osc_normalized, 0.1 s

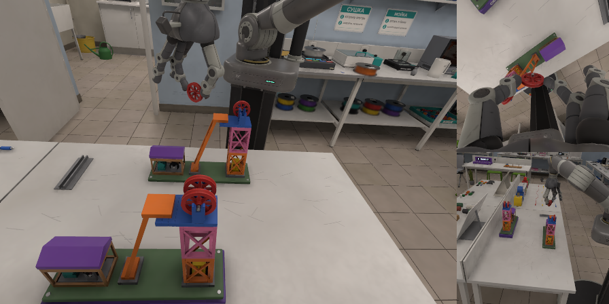R 510 -63 316, 1 0 -100, -31 -95 0, 43, tips 0 -34 176, 30 103 172, 0 31 178, -30 104 172. Camera 1021 162 521, -79 -19 -59, -29 95 8

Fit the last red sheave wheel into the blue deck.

[-0.063, 0.152, 0.026, -0.003, 0.005, 0.145, 0.63, 0.000, 0.000, 0.000, 0.000, -0.014, 0.007, 0.000, 0.000, 0.000, 0.000, -0.011, 0.005]
